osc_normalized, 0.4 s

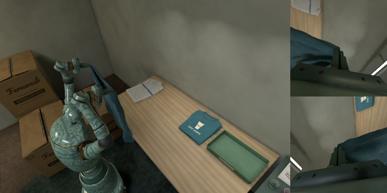R 402 -213 727, 93 14 -33, -33 0 -94, 2. L 404 214 726, 93 -14 -33, 34 0 94, 3. Base. Camera 197 -1112 1428, 33 67 -67, 82 -55 -14

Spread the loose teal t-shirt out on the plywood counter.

[-0.120, 0.003, -0.257, -0.008, 0.190, -0.001, 1.00, -0.113, 0.005, -0.255, -0.010, 0.191, 0.002, 1.00, 0.000, 0.000, 0.000]
